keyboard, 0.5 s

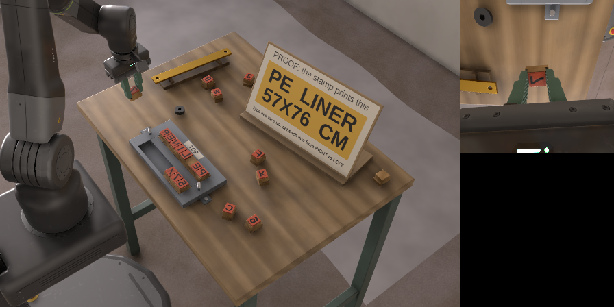R -264 1035 1132, 2 100 3, -75 4 -66, 26. Base. Camera 1114, 0 75 66, 100 0 0

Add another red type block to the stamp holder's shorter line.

> d57 s131 i2 e3 l2 x13
